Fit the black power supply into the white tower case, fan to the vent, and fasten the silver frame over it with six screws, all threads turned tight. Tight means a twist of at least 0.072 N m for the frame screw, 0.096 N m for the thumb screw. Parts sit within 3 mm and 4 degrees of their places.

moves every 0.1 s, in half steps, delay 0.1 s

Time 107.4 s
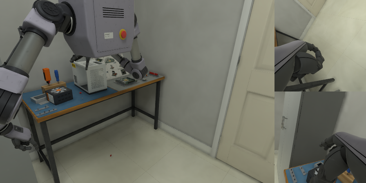C522 R396568549454579460412454509096t515488623i526605624m505606625r484606622l460602603e504576532 L363640412473596509416481448000t533422595i526390621m505460564r489462559l473464554e406548353

hold
hold
R500502500 L500500500
Rt507504501i500503499m500501500
Rt537527501i501509496m500509499r500504499
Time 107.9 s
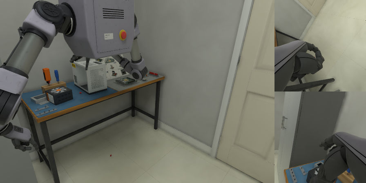C522 R396568549454579460412454509096t515488623i526606624m505606625r484606622l460602603e504576532 L363640412473596509416481449000t533422595i526390621m505460564r489462559l473464554e406548353

Rt557557487i503525486m500522495r499514495l499505497
Rt549581467i504532477m500538483r497528485l498510493
Rt509587453i503529476m500535479r497531480l496517486
Rt485560464i502515485l496516484
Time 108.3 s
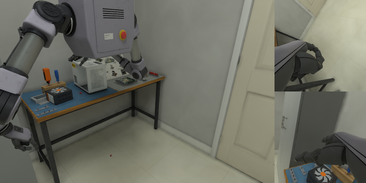C522 R396568549454579460412454509054t580572593i529636605m505644611r481634608l458612596e504576532 L363640412473596509416481449000t533422595i526390621m505460564r489462559l473464554e406548353

Ri500504496l498507493
Rt490508497i500501498m500499500
Rt494498506i499493507m500474518r501488510l500501498
Rt490489513i498483514m500418516r506440521l506475514
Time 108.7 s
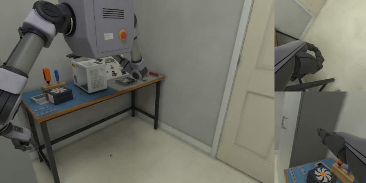C522 R396569549454579460412454509026t560600578i530638603m505644610r480640603l457618590e504576532 L363640412473596509416481449000t533422595i526390621m505460564r489462559l473464554e406548353

Rt482483516i498481514m500395475r509402492l514433507
Rt477482512i498481511m500424445r507415450l516420472
Rt484489505i499488505m500472447r502458440l510448450
Rt491495501i499494501m500497476
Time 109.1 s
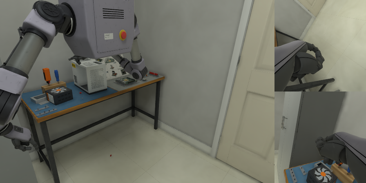C522 R396569549454579460412454509000t539583594i527613621m505541579r489538581l473540582e504576532 L363640412473596509416481449000t533422595i526390621m505460564r489462559l473464554e406548353

Rt497497501i500495501m500500492
Rt498498501i500498500m500500497r500501496l500501496
R495504503497504497500i500502499 L502496508501498496500
R488508509495508491500 L504488522504494491500
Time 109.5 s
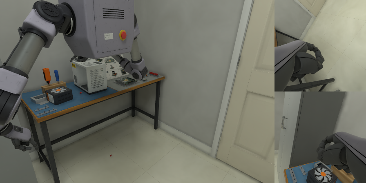C522 R396569550455579460411455510000t533578595i526607623m505540564r489538559l473536555e503576531 L363640413474596509416482448000t533422595i526390621m505460564r489462559l473464554e406549353

R477514514492514484500 L507476544508488483500
R470518520488520478500i500501499 L513466563514482474500
R467522523488522476500 L517458578515478465500
R467522525487522474500 L517454589518476460500
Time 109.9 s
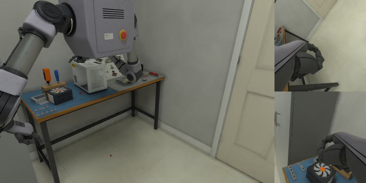C522 R392572553460582459409466522000t533578595i526609621m505540564r489538558l473536555e489580525 L365635422486598513420496440000t533422595i526390621m505460564r489462559l473464554e403551356

R465522526486522473500 L514454600520472459500
R465522526487522474500 L506464600519468464500
R467524523487524474500 L494478601517464471500
R467524523487524474500 L479492599515462477500
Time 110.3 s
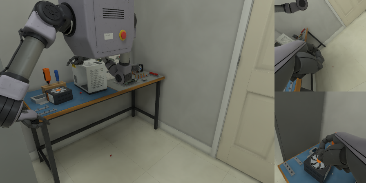C522 R385577558468584456409486540000t533578595i526610621m505540564r489538558l473536555e471580520 L368626443508596526437525426000t533422595i526390621m505460564r489462559l473464554e402560365

R467522525487522474500 L469502587511464487500
R465522526487522474500 L469510568507470494500
R467522523486522473500 L469514562505472497500
R467524523487522474500 L464516566505470497500
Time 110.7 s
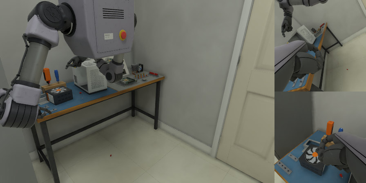C522 R377582563478584451418511556000t533578595i526610621m505540564r489538558l473536555e457576520 L361627462508593535462536415000t533422595i526390621m505460564r489462559l473464554e405569377

R465522526487524474500 L459516581505466497500
R467522525487524474500 L457514594505464495500
R467522525489522474500 L461508601507464494500
R465524526487522474500 L464504605508464492500
